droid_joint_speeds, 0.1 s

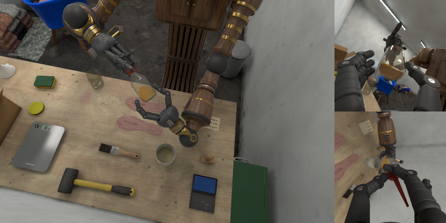R joints 23 36 124 84 -82 -22, 530 -168 370, 39 79 -47, 21 42 88, 19, tips 0 -12 142, 23 -6 143, 0 24 147, -23 85 143. L joints 46 -12 37 -71 107 -155, 582 -88 311, -39 -79 47, -75 57 34, 71, tips 0 45 145, 23 -44 147, 0 -44 147, -23 -44 147. Torso joints 879. Camera 915 26 936, -42 -4 -91, -20 98 4

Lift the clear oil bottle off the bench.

[-0.02, 0.05, 0.02, 0.03, 0.04, 0.01, 0.96, 0.000, 0.000, 0.000, 0.000, 0.000, 0.000, 0.000, 0.000, 0.000, 0.000, 0.000, 0.000, -0.04, -0.01, 0.09, 0.00, -0.01, 0.04, 0.51, 0.000, -0.010, 0.000, 0.000, 0.010, 0.000, 0.000, 0.010, 0.000, 0.000, 0.010, 0.000, 0.000]
